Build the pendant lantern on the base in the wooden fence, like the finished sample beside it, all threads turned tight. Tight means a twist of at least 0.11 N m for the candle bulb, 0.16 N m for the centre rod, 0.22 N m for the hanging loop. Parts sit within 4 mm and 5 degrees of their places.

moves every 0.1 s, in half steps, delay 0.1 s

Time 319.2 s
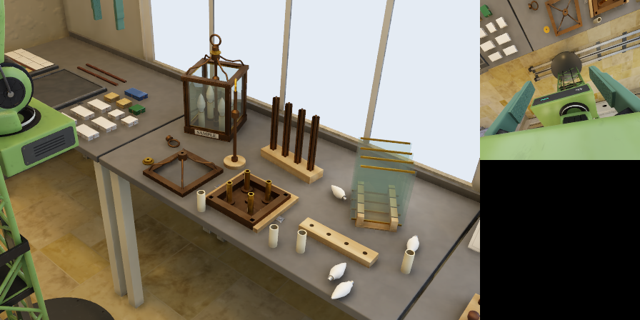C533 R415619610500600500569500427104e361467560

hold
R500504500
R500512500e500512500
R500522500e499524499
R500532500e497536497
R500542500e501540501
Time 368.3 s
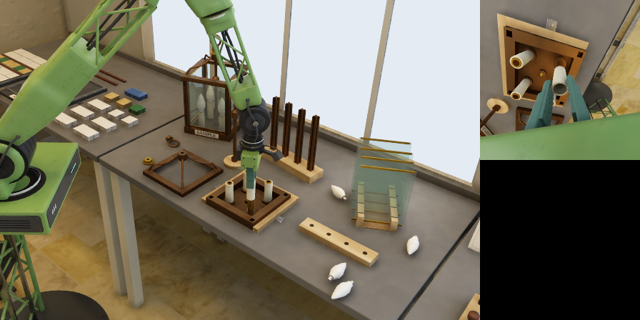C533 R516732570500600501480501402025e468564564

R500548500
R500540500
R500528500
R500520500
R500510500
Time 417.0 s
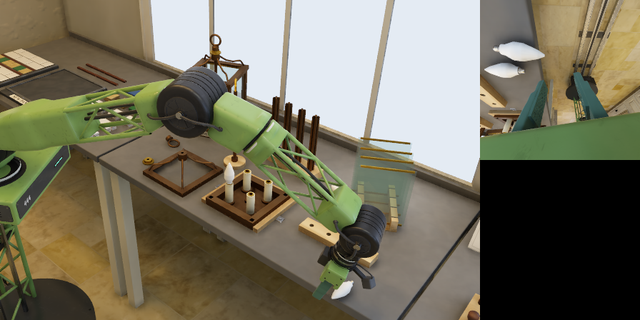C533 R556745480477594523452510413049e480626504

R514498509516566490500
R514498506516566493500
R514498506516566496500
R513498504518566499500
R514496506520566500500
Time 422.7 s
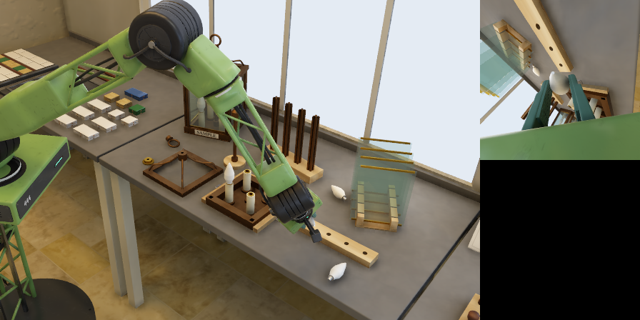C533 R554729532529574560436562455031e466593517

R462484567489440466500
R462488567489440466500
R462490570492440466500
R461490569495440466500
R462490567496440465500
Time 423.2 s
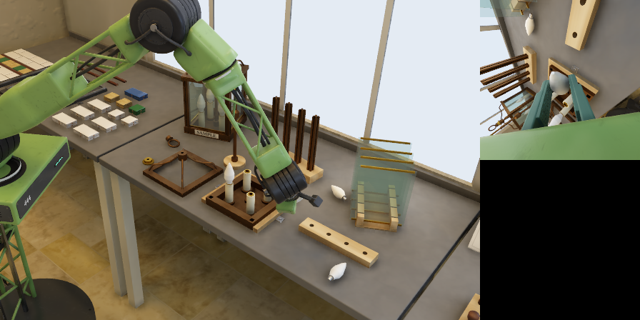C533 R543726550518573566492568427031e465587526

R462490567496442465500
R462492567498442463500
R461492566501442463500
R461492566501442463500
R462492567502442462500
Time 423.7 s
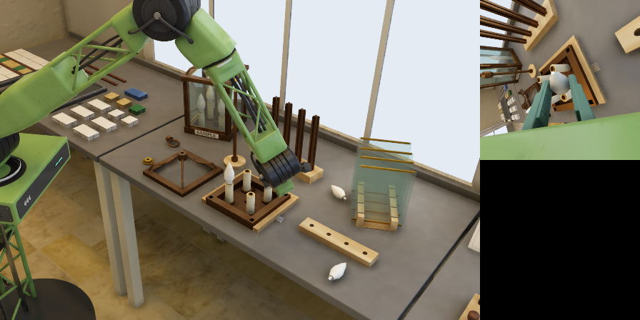C533 R533724568505570571552559438031e465584536

R462490567505442462500
R462492564506444463500
R462492564508444462500
R462492564509444461500
R462498564511444462500
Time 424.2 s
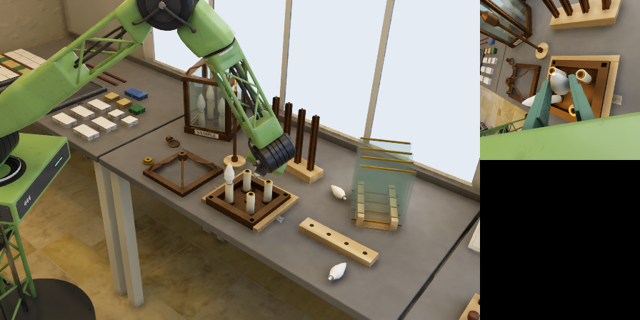C533 R523721586492568573592533480031e466582547

R462500564512446463500
R463508560512448466500
R468514553513454471500
R478522538512468480500
R487526521507482490500
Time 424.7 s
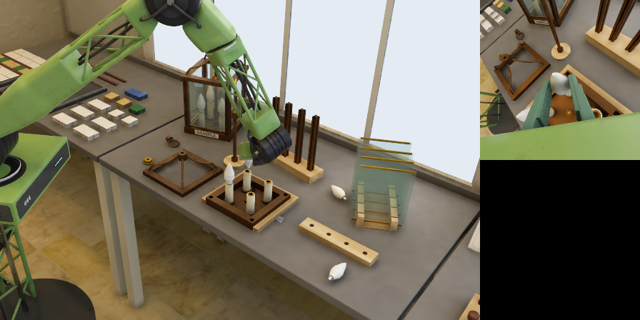C533 R514723602478564573596503527031e467583557

R494518508503492497500
hold
hold
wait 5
R501502499
R503504500
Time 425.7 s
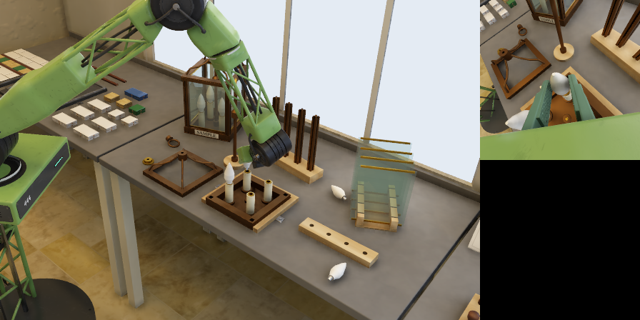C533 R513726604475563573595500532031e470586559

R503508500
R500510500
R500512500
R500510500
hold
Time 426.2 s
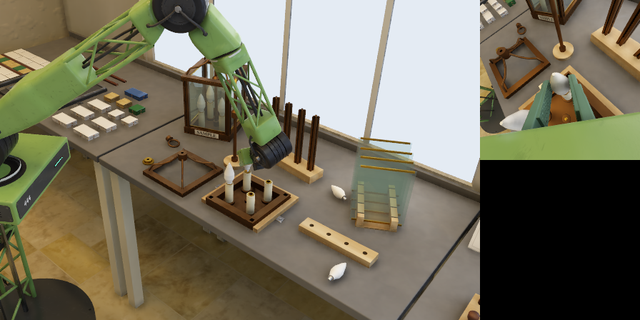C533 R513728604475563574595500532031e471588559

R500500500
hold
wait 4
R500500500500500500513
hold
hold
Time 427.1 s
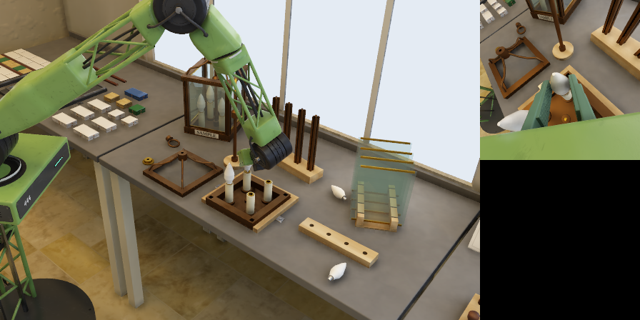C533 R513729604475563573595500532036e471588559

hold
R501500499499500499500
R500502497492496491500
R499504499485490481500
R500504500475480471500
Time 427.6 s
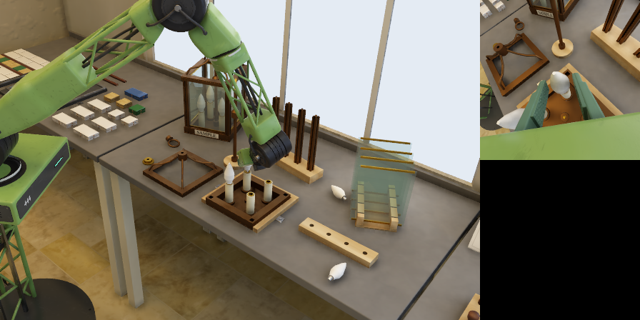C533 R513729603477567570594497534044e471587560

R503508497464472463500
R500508494456466460500
R502506493451462461500
R504504493453460465500
R504504493455462471500
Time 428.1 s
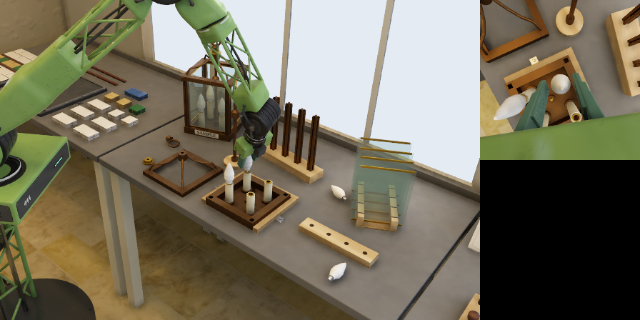C533 R513731602488593536576486563044e461575573

R502502493461468477500
R503500494466472482500
R501500496472478488500
R501500496478482491483
R500500497487490496500
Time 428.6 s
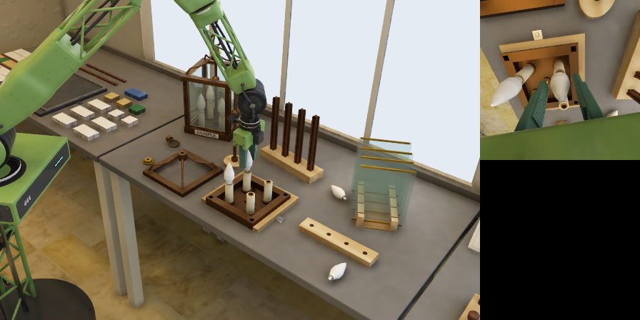C533 R514731601499600504555497584044e455570586

R501500499496496499500
hold
hold
hold
R500500500499534499495
R500500500500566500500
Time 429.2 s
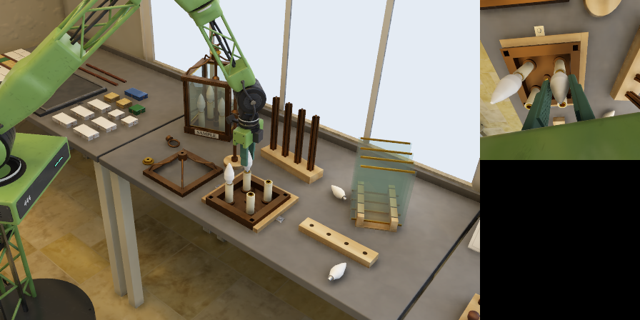C533 R514731601500600501552499586031e454570589

R500500500500580500500
R501500499500582500500
R501500499500584500500
R501500499500584500500
R500502500500584500500
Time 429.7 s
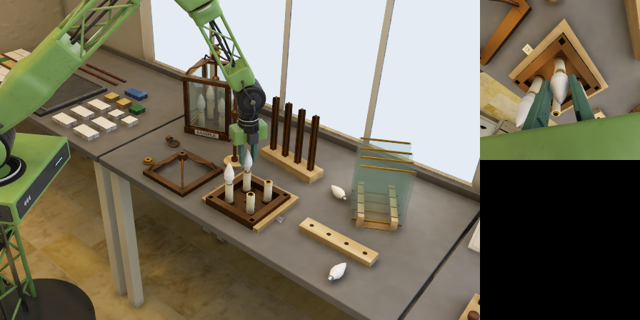C533 R514731601500600500595500532030e454570589

R500502500500584500500
R501502499501582501500
R501502499501582501500
R501502499500584500500
R500502500500584500500
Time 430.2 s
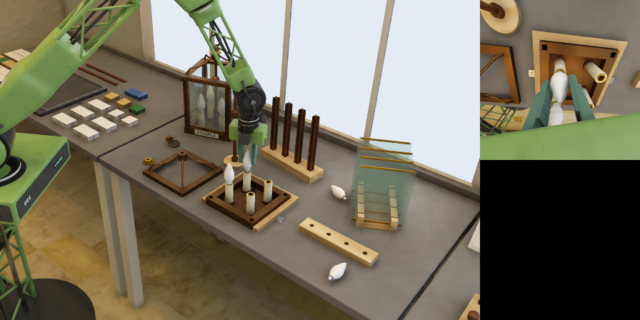C533 R514732601500600500590500457030e454570589

R501502499500584500500
R501502499500584500500
R501502499500582500500
R501502499500582500500
R501502499501584499500
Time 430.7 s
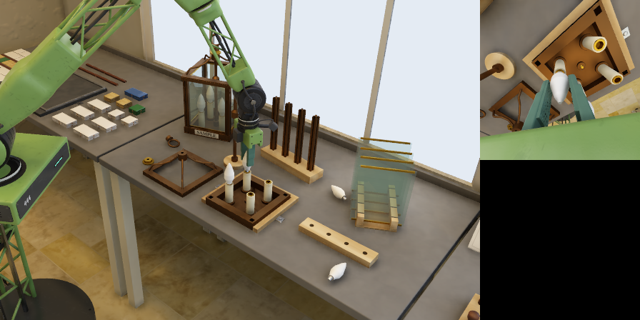C533 R514732601500600500535500406030e454570589

R501500499501584499500
R501500499501584499500
R501500499501584499500
R501500499503582500500
R501500499503582500500
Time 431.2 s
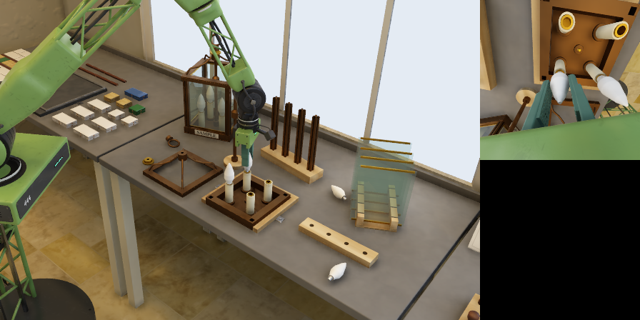C533 R514732601500600500459500409030e454570589

R501500499501584499500
R501500499500584500500
R501500499500584500500
R501500499501584499500
R501500499501584499500
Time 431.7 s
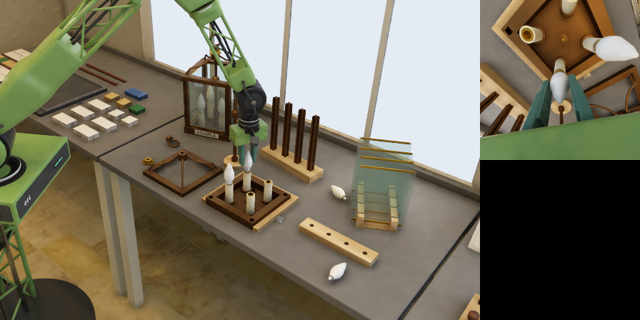C533 R514732601500600500407500463030e454570589

R501500499500582500500
R501500499499582499500
R501500499499584499500
R501500499500584500500
R501500499500584500500
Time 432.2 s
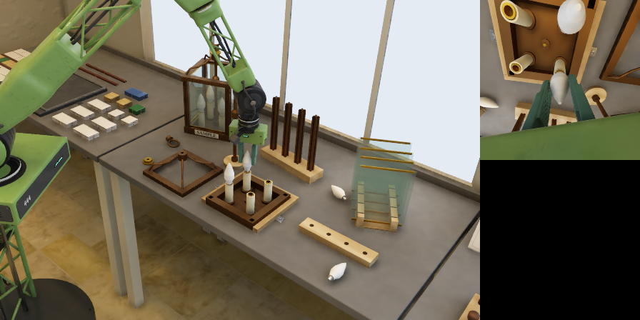C533 R514732601500600500408500539030e454570589

R501500499500582500500
R501500499500578500511
R501500499500552500500
hold
R500500500500504500500
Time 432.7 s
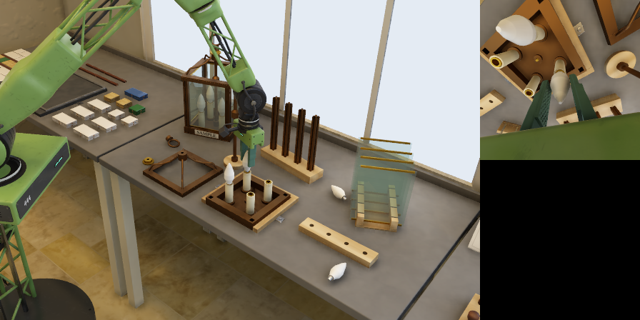C533 R514732601500600500453500588039e454570589

hold
hold
R500500500500466500500
R500500500500434500500
R500500500500422500500
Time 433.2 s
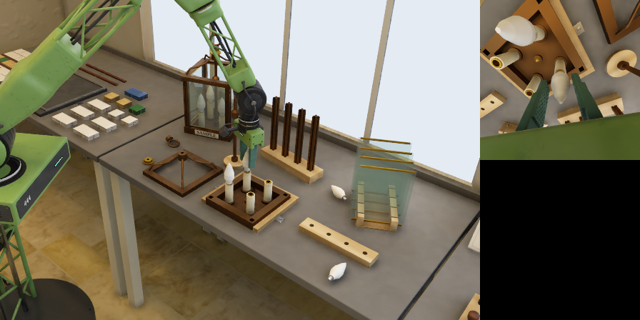C533 R514732601500600500446500584041e454570589

R500500500499422499500
R500500500499422499500
R500500500500422500500
R500500500500422500500
R500500500500422500500
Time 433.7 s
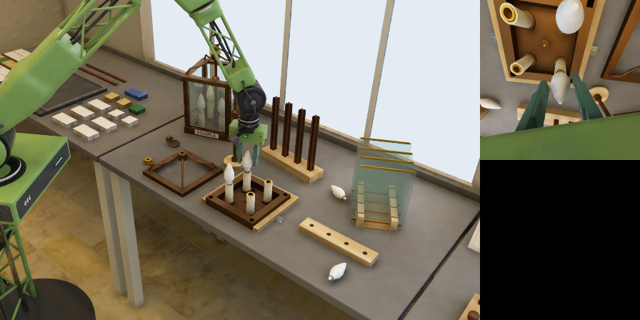C533 R514732601500600500404500527041e454570589

R500500500500422500500
R500500500500422500500
R500500500500422500500
R500500500500422500500
R500500500500422500500
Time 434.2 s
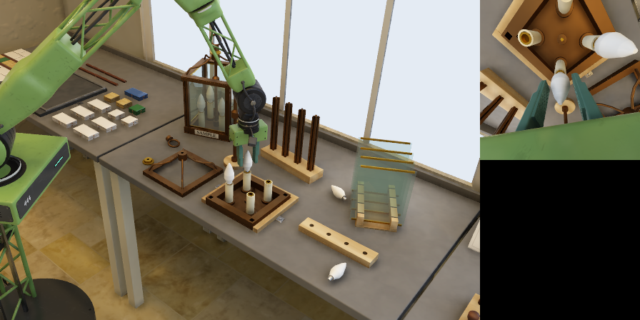C533 R514732601500600500410500456041e454570589

R500500500500422500500
R500500500500422500500
R500500500500422500500
R500500500499422499500
R500500500499422499500
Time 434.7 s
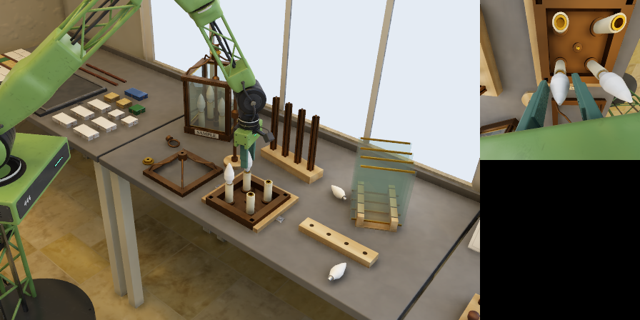C533 R514732601500600501462501407041e454570589

R500500500500422500500
R500500500499422501500
R500500500499422501500
R500500500500422500500
R500500500500424500500
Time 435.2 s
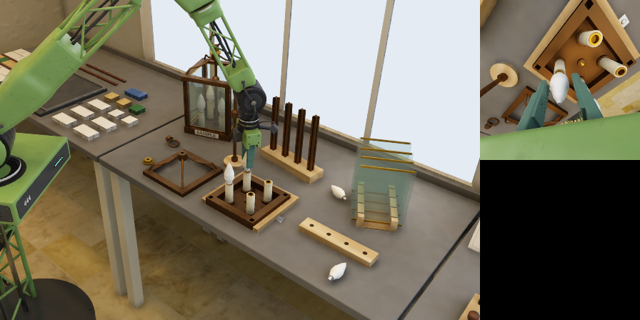C533 R514732601500600500533500406041e454570589

R500500500500424500500
R500500500500422500500
R499500499500422500500
R500500500500422500500
R501500501499422499500
